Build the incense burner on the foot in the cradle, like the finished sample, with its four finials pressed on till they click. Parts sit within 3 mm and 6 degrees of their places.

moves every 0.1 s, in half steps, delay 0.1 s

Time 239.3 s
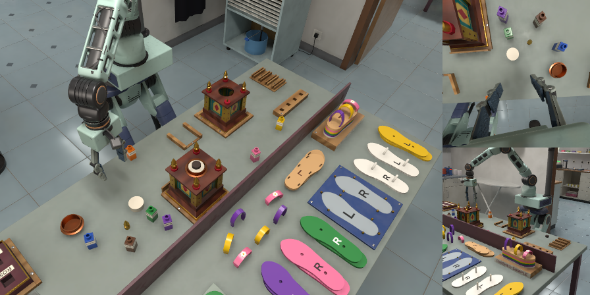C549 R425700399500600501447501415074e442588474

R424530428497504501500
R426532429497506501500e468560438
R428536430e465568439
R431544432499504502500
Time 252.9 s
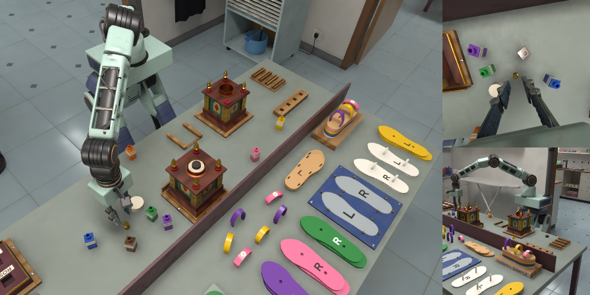C549 R438720374500600500443500418033e441614454

hold
R504514500
R506530501
R506544501
R503548499e510526492
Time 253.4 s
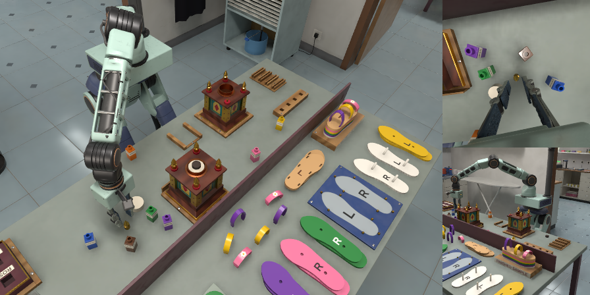C549 R439726374500600500443500418033e442617453

R500540500
R500526500
R500512500
R500504500
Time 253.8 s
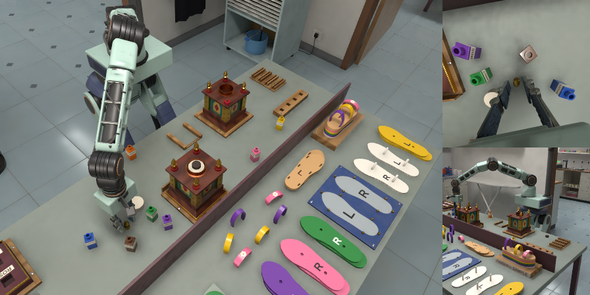C549 R439732374500600500443500418033e443621451

hold
R500500500500500500467
hold
hold
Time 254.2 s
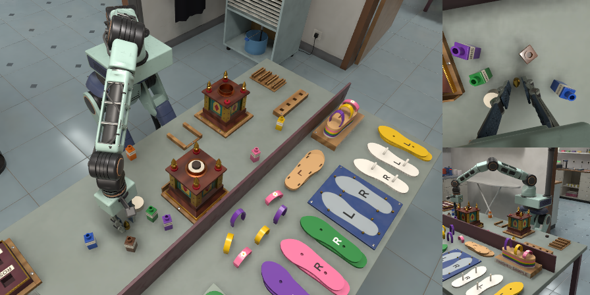C549 R439732374500600500443500418022e443621451

hold
hold
hold
hold
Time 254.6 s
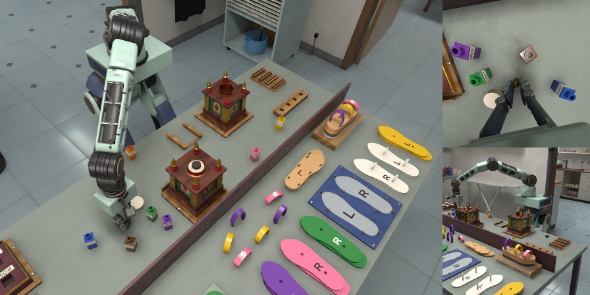C549 R439732374500600500443500418015e443621451

hold
R500478500
R501452503
R505424508
R509408515
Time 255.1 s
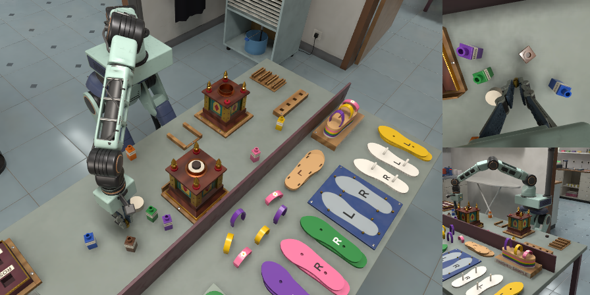C549 R439725375500600500443500418015e443614454

R518404528
R527406540
R537420555
R545432565
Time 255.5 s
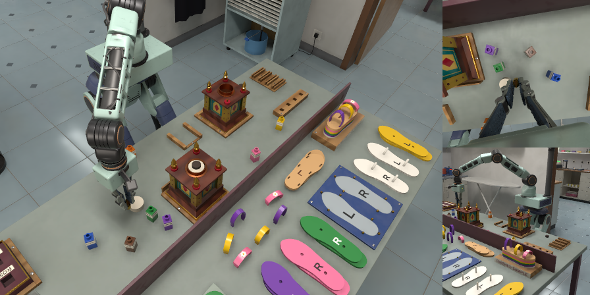C549 R444705381500600499443499418015e445599465

R551444573
R554456580e526444569
R558466585
R562472587
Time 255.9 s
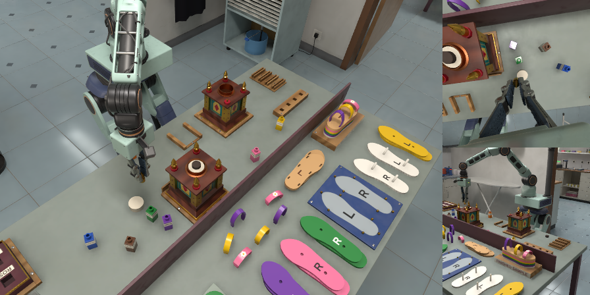C549 R455693398500600499443499418015e450586481

R558478585
R559484588
R561486589
R561488589
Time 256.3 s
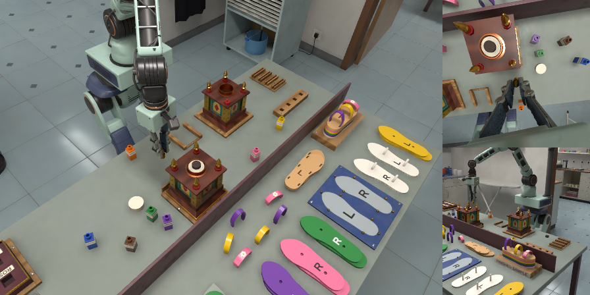C549 R469689417500600499443499418015e451577495

R561492589
R559494588
R561494589
R560496586
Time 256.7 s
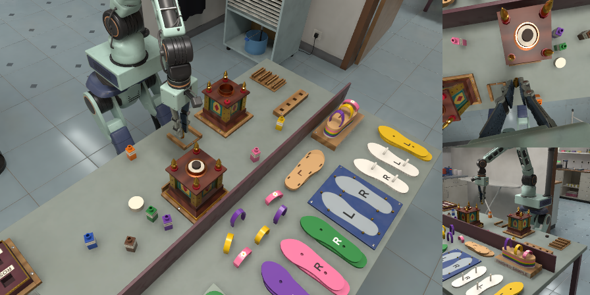C549 R482687437500600499443499418015e450572507

R561498589
R562498590
R561498589
R561500589
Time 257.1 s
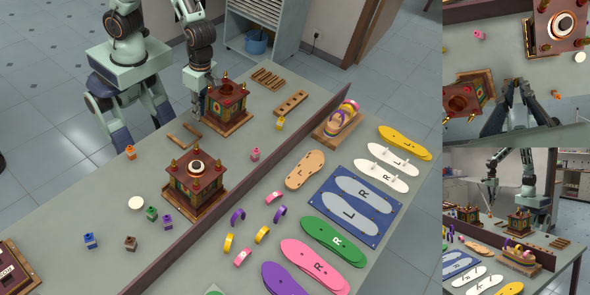C549 R496686456500600499443499418015e449570516

R559502588
R561502589
R559504588e516502528
R554504580
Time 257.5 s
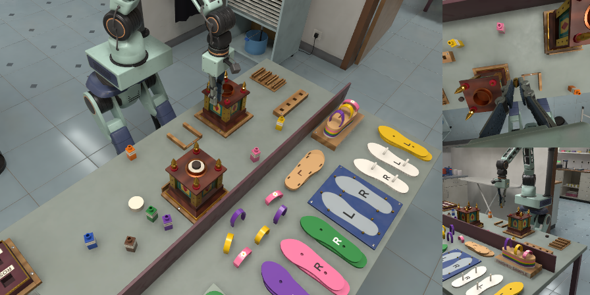C549 R509687476500600499443499418015e451569522

R542506561
R527508540
R514506520
R504502505
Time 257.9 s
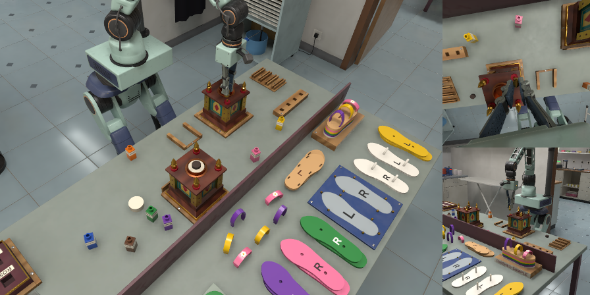C549 R517688488500600499443499418015e453570524

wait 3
R500500500
hold
hold
R500516500
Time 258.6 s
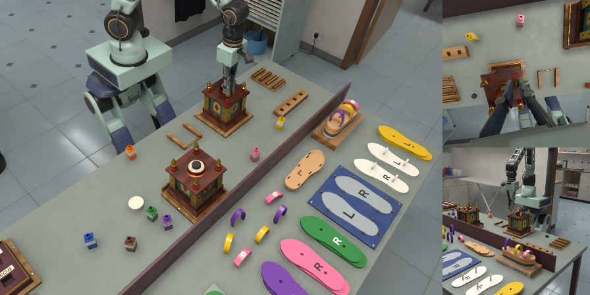C549 R517688488500600500443500418015e453570524

R500530500
R500530500
R500522500
R497514501
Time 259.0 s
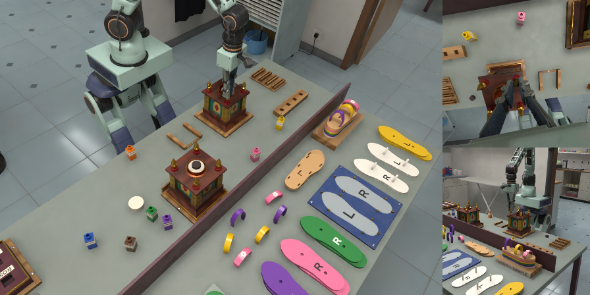C549 R517694488500600500443500418015e456572524

hold
hold
hold
R500510500
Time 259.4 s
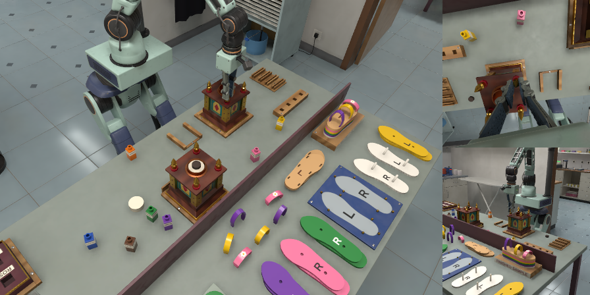C549 R517695488500600500443500418015e457572523

R500522500
R500528500
R498536499
R498536499
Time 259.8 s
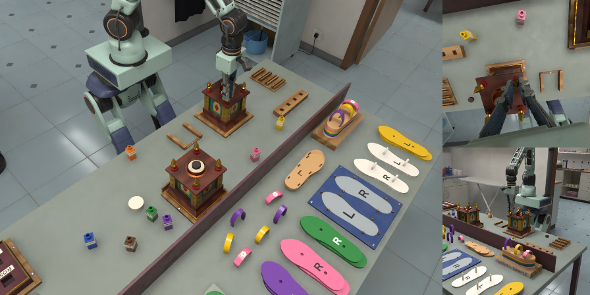C549 R517696488501600499443500418015e458572523

hold
hold
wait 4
R500520500
R500510500
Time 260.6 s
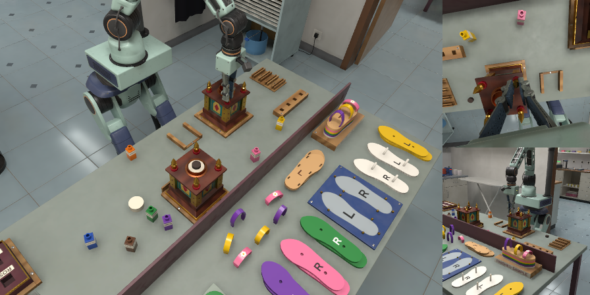C549 R517696488501600499443500418015e458572523

R500500500
R498492499
R500490500
hold
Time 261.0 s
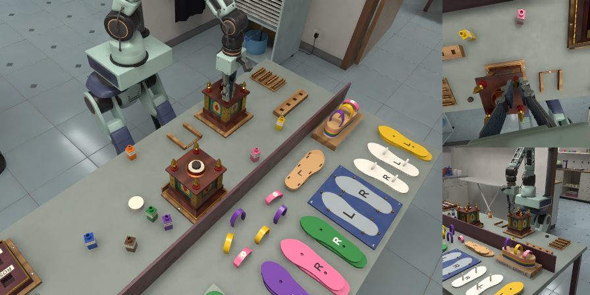C549 R517696488500600500443500418015e457572523

hold
hold
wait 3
R500502500
R500506500500500500517
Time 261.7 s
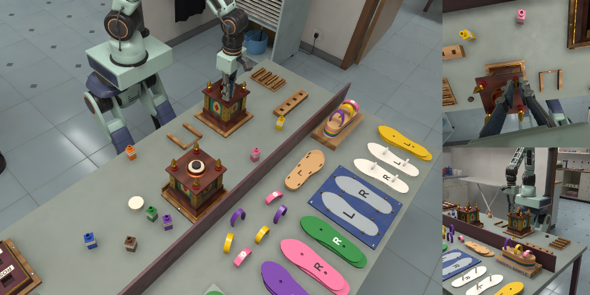C549 R517696488500600500443500418015e457572523

R498506499
hold
hold
hold
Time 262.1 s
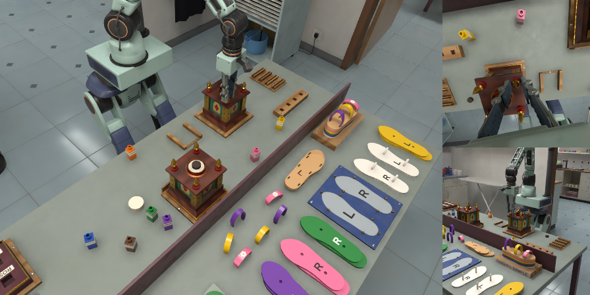C549 R517697487500600500443500418032e458572523

hold
R500480500
R500458500
R496444495
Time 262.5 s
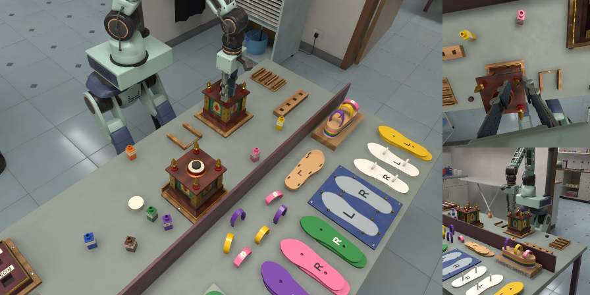C549 R517692487500600500443500418032e455571524

R488442485500500500532
R470456461
R450474436
R439494423
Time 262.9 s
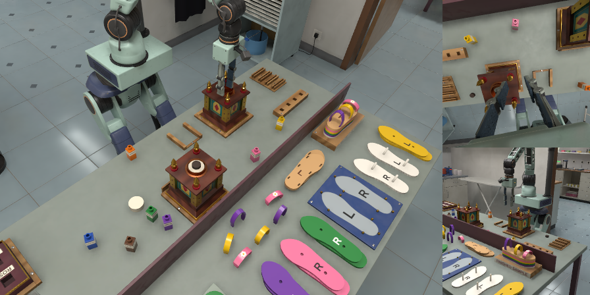C549 R511682479500600499443500418057e448568523

R435506418
R436516416
R436522416
R438526418
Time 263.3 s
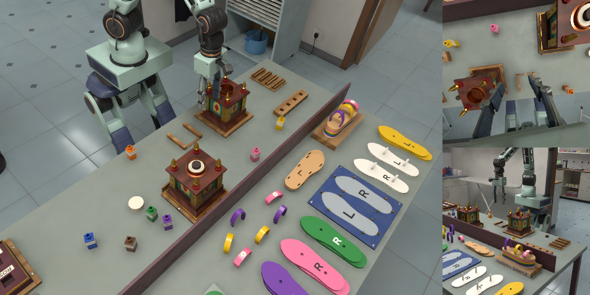C549 R497685461500600500443500418064e447569517

R437526419
R437528419e517516464
R439530420
R440530421
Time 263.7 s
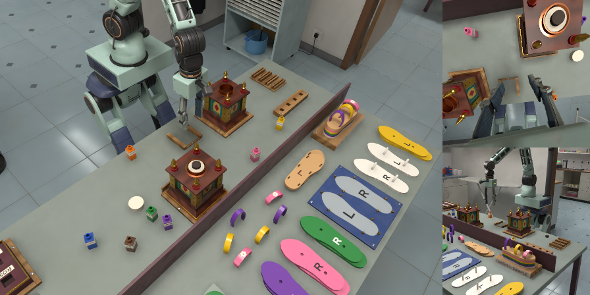C549 R483691444500600501443501418064e450572508

R439532420
R439532420
R439534420
R440534421
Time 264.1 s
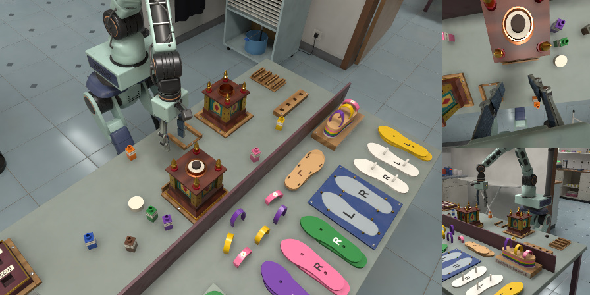C549 R469699426500600501443501418064e452578495

R440536421
R441538424
R439540423
R441542424
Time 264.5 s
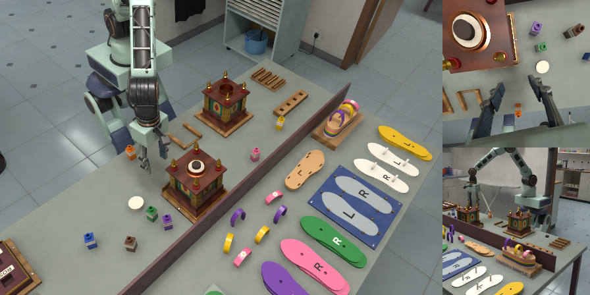C549 R456707409500600501443501418064e450587480

R443546428
R451554435e490554440
R457562443e491554445
R474556465e495542462
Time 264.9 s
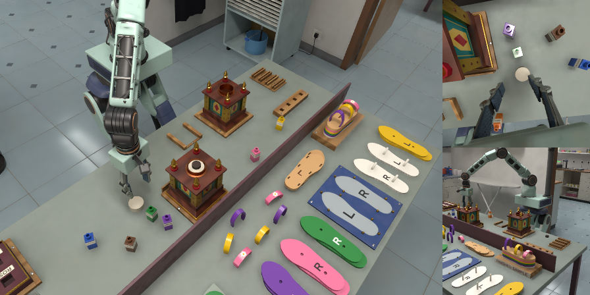C549 R444719394500600501443501418064e447599466

R489540487
R498520496
R500506500
hold
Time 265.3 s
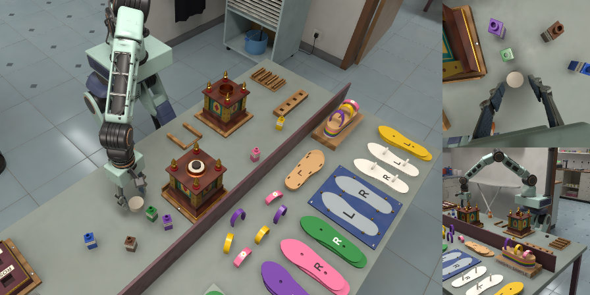C549 R443725393500600500443500418064e447602463

hold
hold
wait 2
R503516502
R504530505
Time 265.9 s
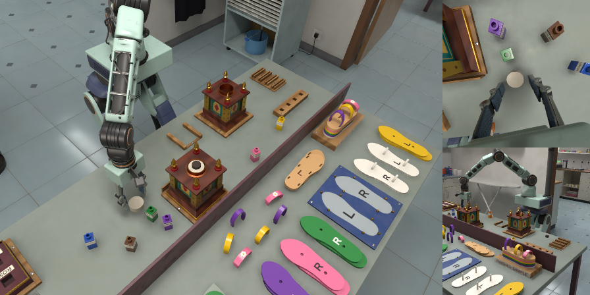C549 R443725393500600500443500418064e447603463

R502532504
R502526501
hold
R500504500
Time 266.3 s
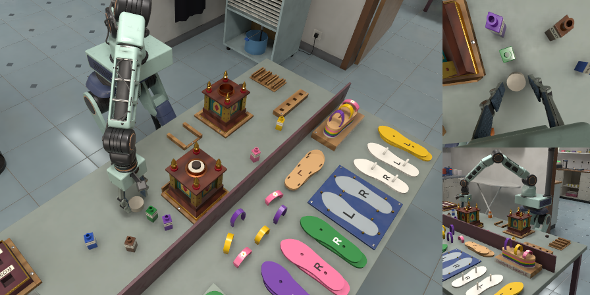C549 R443731393500600500443500418064e448606461

R500500500
R500500500500500500460
R500500500500500500460
R500500500500500500460
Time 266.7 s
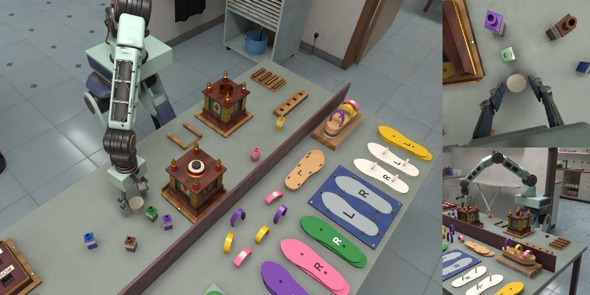C549 R443731393500600500443500418057e448605461

R500500500500500500460
R500500500500500500490
R500500500500500500490
R500500500500500500490
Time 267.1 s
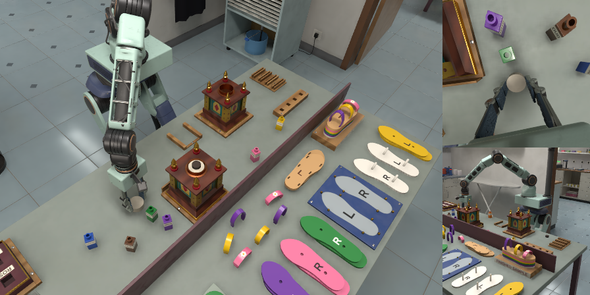C549 R443731393500600500443500418047e448605461

hold
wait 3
R500478500
R502454501
R507428511
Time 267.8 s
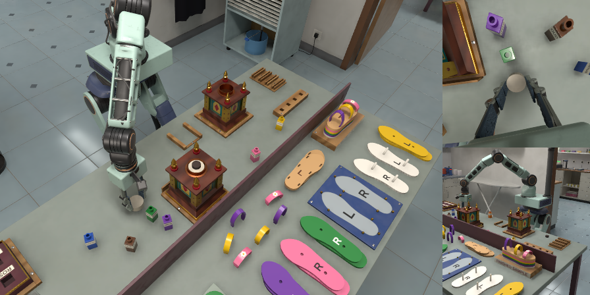C549 R443727393500600500443500418047e447603463

R513410522
R523406535
R534414549
R541426563
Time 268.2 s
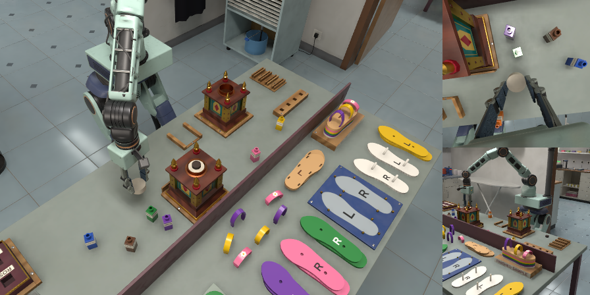C549 R448707401500600499443499418047e448589475

R545436572
R549444577
R553452579
R555460583e503462572
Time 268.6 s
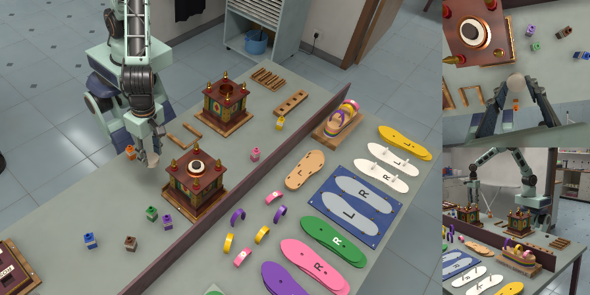C549 R459695417500600499443499418047e448578492

R556462586
R556466586
R554468584
R556470586
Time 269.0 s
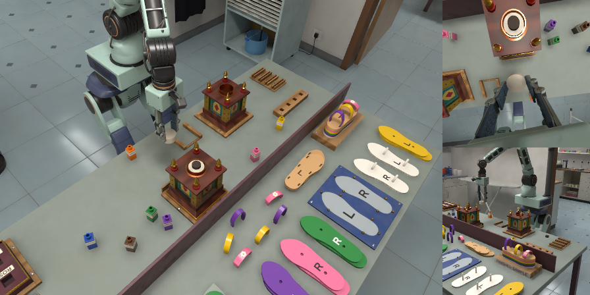C549 R471687436500600499443499418047e445571507

R557474587
R557476587
R556476588
R556478588
